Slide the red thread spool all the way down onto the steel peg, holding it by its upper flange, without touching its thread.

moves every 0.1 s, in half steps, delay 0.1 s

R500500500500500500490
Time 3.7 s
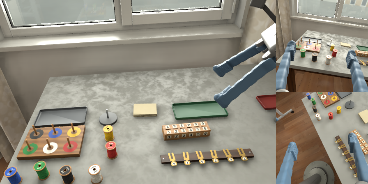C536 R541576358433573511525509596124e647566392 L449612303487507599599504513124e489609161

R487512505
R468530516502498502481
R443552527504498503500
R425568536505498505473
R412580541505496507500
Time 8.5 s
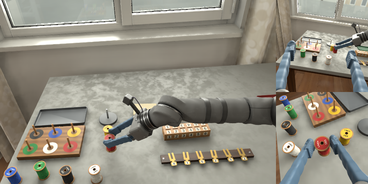C536 R468646389424561521527500596039e601613377 L449612303487507599599504513124e489609161

R487434583498532498500e464448515
R483466601500532498500e463444513
R483492603500530500500e463446511
R485506593502526500500e466454505
R489510575502520500500e473462503
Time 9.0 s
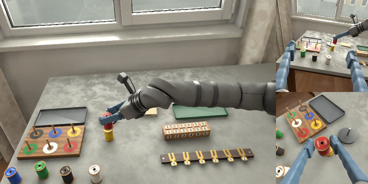C536 R464639408431562537547500588039e593602379 L449612303487507599599504513124e489609161

R493510556500514500500e477470501
R495506534500508500500e485478501
hold
hold
hold
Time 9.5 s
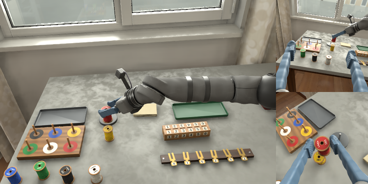C536 R463640415433562541552500585039e590598380 L449612303487507599599504513124e489609161

hold
R496500518
R493500535
R489500555
R488502567
R487504573
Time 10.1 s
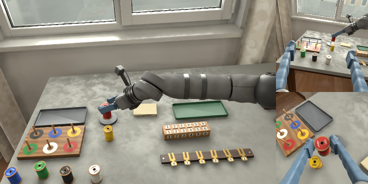C536 R462640423433562541552500585039e587596379 L449612303487507599599504513124e489609161

R487504573
R489508563
R491512551
R493516533
R496516518
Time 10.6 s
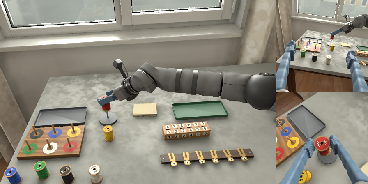C536 R459642435433562541552500585039e579594374 L449612303487507599599504513124e489609161

R499512506
hold
hold
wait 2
R500502500
R500504500
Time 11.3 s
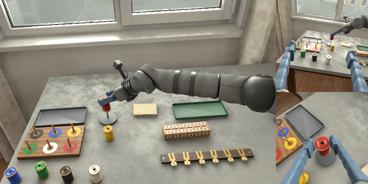C536 R459644436433562541552500585039e578595374 L449612303487507599599504513124e489609161

R500506500
R500508500
R500508500
R500510500
R500512500
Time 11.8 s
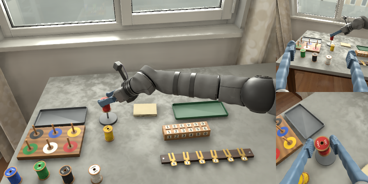C536 R459645436433562541552500585039e578595373 L449612303487507599599504513124e489609161

R500514500
R500514500
R500514500
R500514500
R500514500
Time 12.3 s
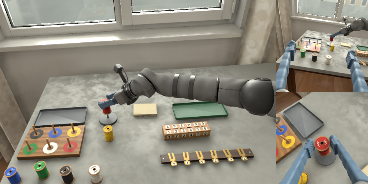C536 R459648436433562541552500585039e577596372 L449612303487507599599504513124e489609161

R500514500
R500514500
R500514500
R500514500
R500514500
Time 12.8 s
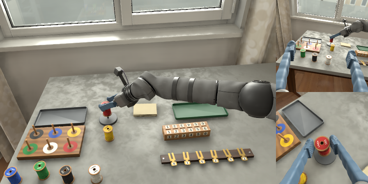C536 R459651436433562541552500585039e576598371 L449612303487507599599504513124e489609161

R498514500
R500514500
R500514500
R500514500
R500514500
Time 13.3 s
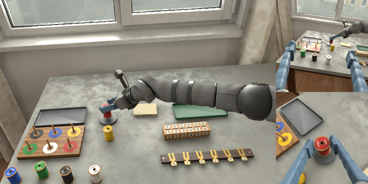C536 R459654436433562541552500585039e575599370 L449612303487507599599504513124e489609161

R500514500
R500516500
R500514500
R498510500
hold
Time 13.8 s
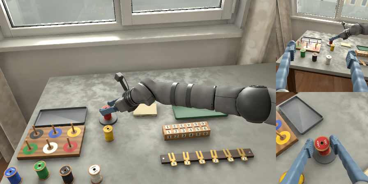C536 R459657436433562541552500585039e574599368 L449612303487507599599504513124e489609161

R500504500
hold
hold
R500504500500500500518
hold
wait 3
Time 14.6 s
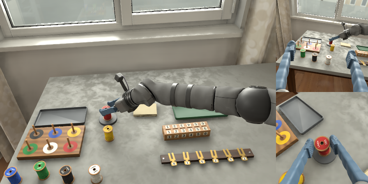C536 R459657436433562541552500585054e574600368 L449612303487507599599504513124e489609161

hold
R504488499500500500514
R511472494
R523450488
R533432478
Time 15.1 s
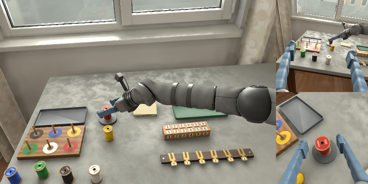C536 R460655435433562541552500585071e578600372 L449612303487507599599504513124e489609161

R543420472
R549418469
R547424471
R542436476
R530454482
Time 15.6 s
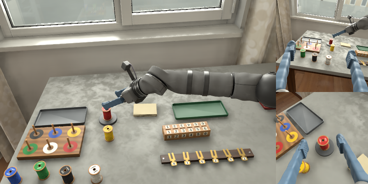C536 R469639430433561542553500585071e595596383 L449612303487507599599504513124e489609161

hold
hold
R500498498
R500498498
hold
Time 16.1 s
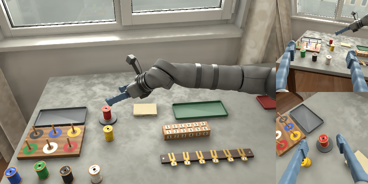C536 R472634428433562541552500585071e597594384 L449612303487507599599504513124e489609161

hold
hold
hold
hold
hold
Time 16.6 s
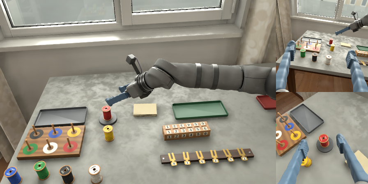C536 R472634428433562541552500585071e597594384 L449612303487507599599504513124e489609161

hold
hold
hold
hold
hold
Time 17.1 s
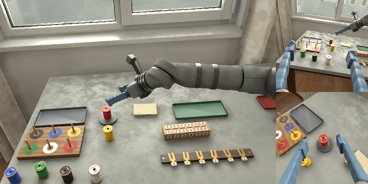C536 R472634428433562541552500585071e597594384 L449612303487507599599504513124e489609161

done
